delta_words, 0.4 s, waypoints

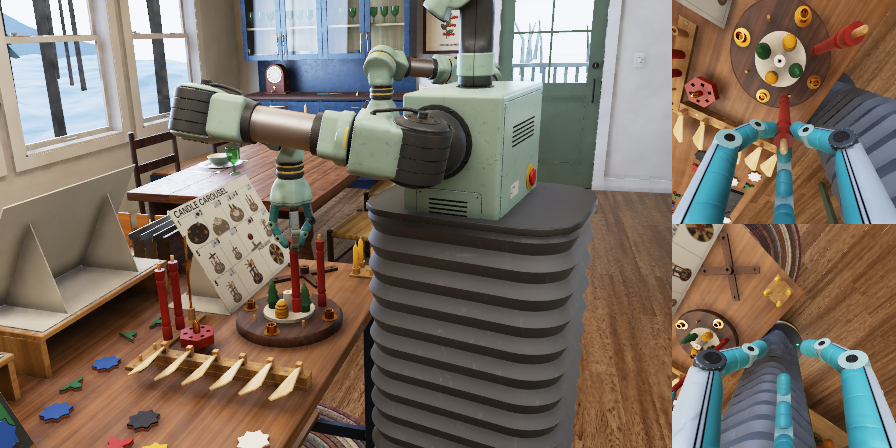R 113 316 1607, 0 100 0, 100 0 -9, 44, tips 0 -30 146, 26 15 147, -26 15 147. L -108 437 1267, -1 100 1, 76 0 66, 16, tips 0 17 146, 15 -8 146, -13 -7 146. Base. Camera 672, -1 30 95, 100 3 0

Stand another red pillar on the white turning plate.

R right 0 tipaway 0 open 1t500499500i500500499m500500500 L right 17 down 17 away 2 tipaway 0 close 14t500489494i484509491m516509490 B500500500
